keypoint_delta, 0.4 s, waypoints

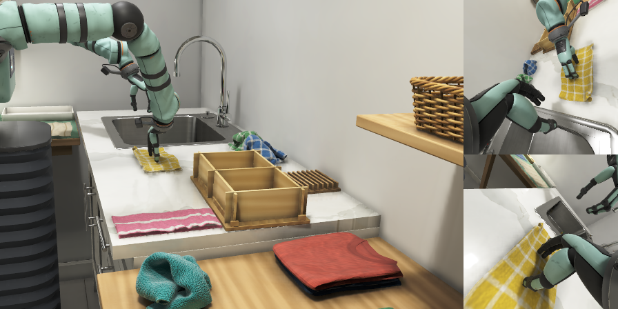R -222 425 1479, 0 100 0, -34 0 94, 51, tips 13 7 105, 18 71 105, 4 71 105. L -285 311 1640, 0 100 0, -94 0 35, 40, tips 13 -12 105, 18 -65 105, 3 -65 106. Base. Camera 443, 1 27 96, 100 -3 0

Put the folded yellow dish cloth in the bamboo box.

R500507500502499497499499505t500500500m500500500 L500499501497501501505501498t500500500i500500500 B500500500
